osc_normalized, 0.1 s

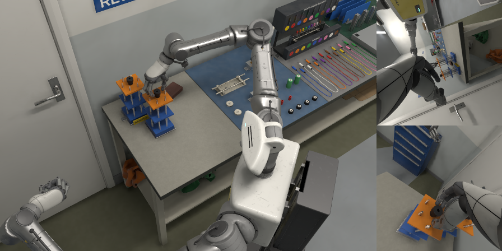R 593 -327 253, 0 -2 -100, 58 81 -1, 38, tips 14 23 134, 26 78 135, 7 78 135, -11 43 71. L 732 238 261, 62 -71 -34, 75 66 0, 8, tips 17 -33 122, 18 -69 124, 7 -46 80, -11 -43 71. Base. Camera 58 633 1362, 23 -58 -78, -92 -38 1

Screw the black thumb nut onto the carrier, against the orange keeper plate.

[0.000, 0.001, 0.003, -0.001, -0.001, 0.312, 0.26, 0.000, 0.000, 0.000, 0.000, 0.000, 0.000, 0.000, 0.000, 0.000, 0.000, 0.000, 0.000, 0.000, 0.000, 0.000, 0.000, 0.000, 0.000, 0.84, 0.000, 0.000, 0.000, 0.000, 0.000, 0.000, 0.000, 0.000, 0.000, 0.000, 0.000, 0.000, 0.000, 0.000, 0.000]
